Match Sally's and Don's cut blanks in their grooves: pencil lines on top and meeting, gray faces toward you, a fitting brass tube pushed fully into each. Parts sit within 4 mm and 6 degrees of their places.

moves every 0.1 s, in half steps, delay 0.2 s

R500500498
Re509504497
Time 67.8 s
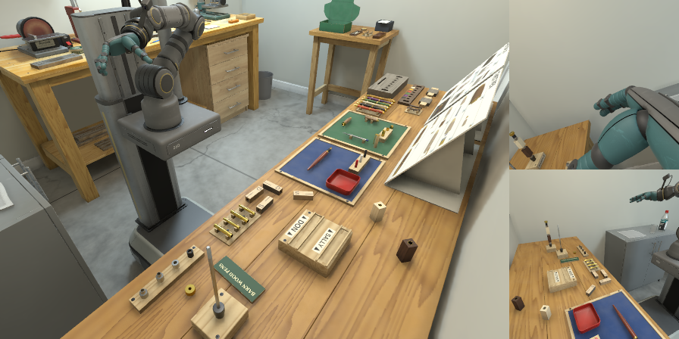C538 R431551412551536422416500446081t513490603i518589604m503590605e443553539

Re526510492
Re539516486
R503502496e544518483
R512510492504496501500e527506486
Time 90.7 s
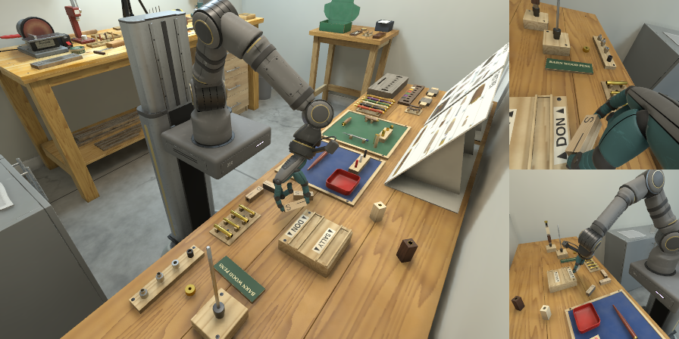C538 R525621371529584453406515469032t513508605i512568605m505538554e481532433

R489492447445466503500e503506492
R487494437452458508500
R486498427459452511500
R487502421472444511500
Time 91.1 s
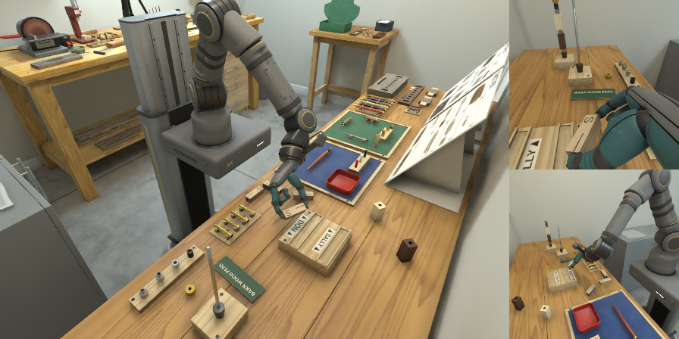C538 R523619361539565435414500448032t513508605i512568605m505538554e481532433

R486508416482438509500
R482514414493434503500
R480522415499434496500t499507500i501493500
R478532417504436487500
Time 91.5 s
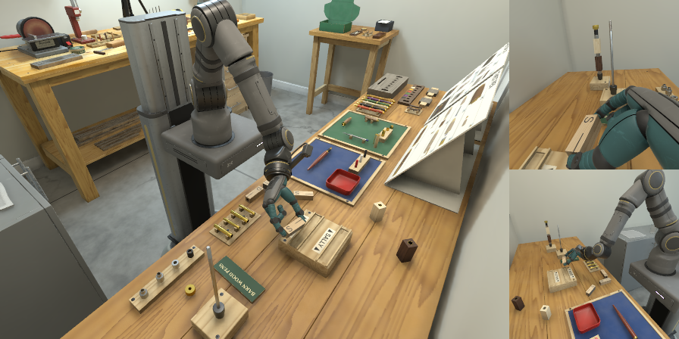C538 R522619350555559441434488426032t513508605i512568605m505538554e477534428

R479542421506438479500
R480550426507442473500
R481552434507450471500
R482554450504466476500e397612439
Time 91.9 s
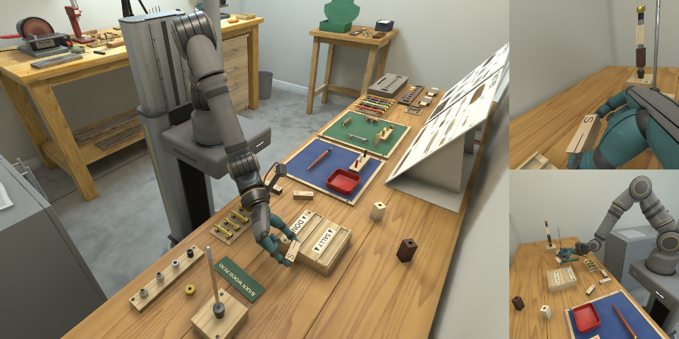C538 R520626335580553472470495405032t511508605i513568605m505538554e462545415

R485550467503480484500e432592460
R493540483
R497528491
hold
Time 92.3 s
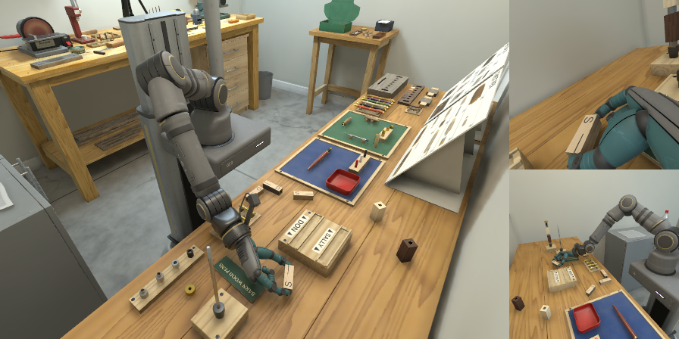C538 R518634330588545487485500401032t511508605i513568605m505538554e448561407

R500506498
hold
Rt501507499
hold
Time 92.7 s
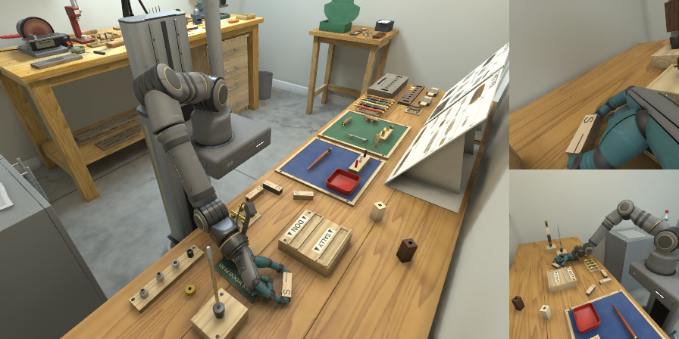C538 R518637329589544487486500401032t511508605i513568605m505538554e448563406

hold
hold
hold
R502498500
